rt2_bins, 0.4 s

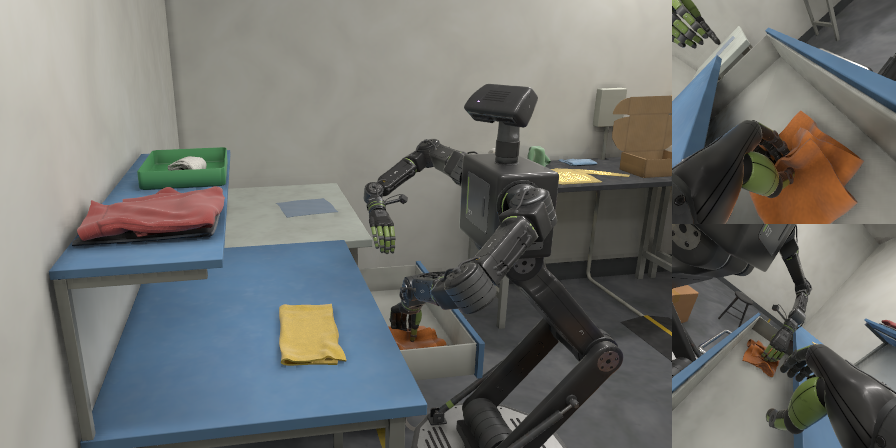R 299 -242 882, -1 35 -94, 1 94 35, 56, tips 15 11 124, 21 83 125, 4 83 125, -13 83 121, -28 86 109. L 296 49 719, 0 5 -100, 0 100 5, 14, tips 16 -36 123, 21 -64 125, 4 -66 125, -13 -63 122, -28 -65 110. Base. Camera 725 1529 1574, -13 -94 -31, -99 15 -1

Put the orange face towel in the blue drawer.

0 128 128 128 128 128 128 105 128 128 128 128 128 128 128 128 128 128 128 128 128 128 128 128 128 130 128 128 128 255 128 127 128 128 129 128 128 129 128 128 129 128 128 129 128 128 128 128
